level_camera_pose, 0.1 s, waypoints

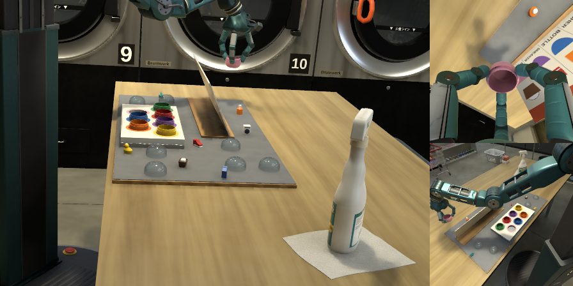R 96 387 2145, 0 100 0, -94 0 -33, 47, tips 0 -30 152, 29 17 152, -27 16 152. Base. Camera 560, 2 31 95, 100 -8 0
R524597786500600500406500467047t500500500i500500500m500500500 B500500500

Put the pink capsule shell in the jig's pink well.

R520593782500600500405500468032t500509497i489494496m511494496 B501500501
